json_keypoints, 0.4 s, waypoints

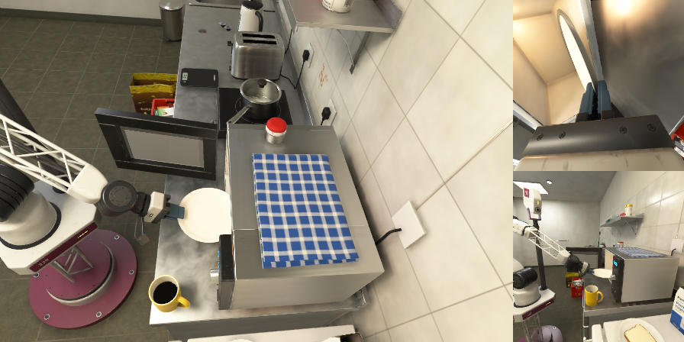R 553 330 104, 61 62 -50, -35 -36 -87, 4. Camera 956 77 936, -32 53 -79, 76 63 11
{"arm": {"points": [480.2, 256.2, 164.5, 557.3, 334.6, 115.0, 548.8, 325.9, 94.0]}}

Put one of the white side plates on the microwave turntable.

{"arm": {"points": [538.3, 329.8, 162.8, 615.2, 407.6, 112.4, 608.2, 400.5, 94.9]}}
